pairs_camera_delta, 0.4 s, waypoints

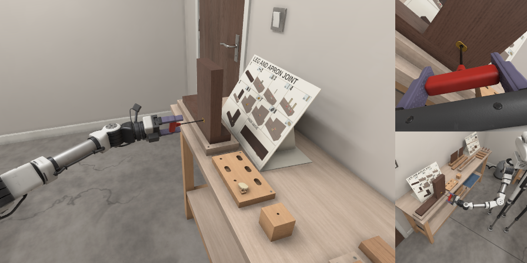R -70 -26 854, 95 -17 25, 16 -42 -89, 83. Base. Camera 507, -2 -86 -52

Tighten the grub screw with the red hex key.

position x=+5 y=-2 z=+2 rotation rx=+0.0 ry=+0.4 rz=+0.2 grip=-13
